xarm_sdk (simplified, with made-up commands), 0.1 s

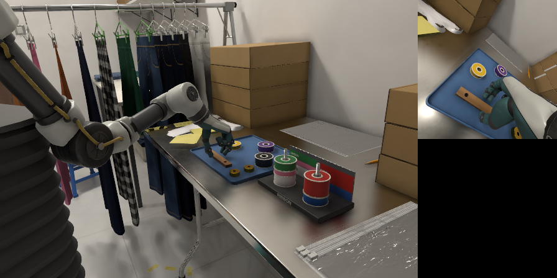R 569 -294 30, 0 0 -100, 82 -57 0, 30, tips 15 24 124, 24 69 125, 6 69 126, -10 40 66, -21 39 60. Base. Camera -191 -707 384, 81 47 -34, 48 -87 -6
arm.set_servo_cartesian([569.2, -294.3, 30.1, -179.8, 0.0, 55.0])
arm.set_gripper_position(265)
arm.move_thumb(14.8, 24.3, 124.4)
arm.move_index(23.8, 69.1, 125.1)
arm.move_middle(6.1, 69.3, 125.8)
arm.move_ring(-9.7, 40.0, 66.2)
arm.move_little(-21.5, 39.3, 59.6)
base.move(0.0, 0.0, 0.0)

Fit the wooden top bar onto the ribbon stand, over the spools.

arm.set_servo_cartesian([569.8, -294.5, 21.4, -179.9, 0.0, 54.9])
arm.set_gripper_position(183)
arm.move_thumb(14.8, 29.2, 124.4)
arm.move_index(23.8, 65.1, 125.1)
arm.move_middle(6.1, 63.3, 124.8)
arm.move_ring(-9.8, 40.0, 66.7)
arm.move_little(-20.5, 39.4, 59.6)
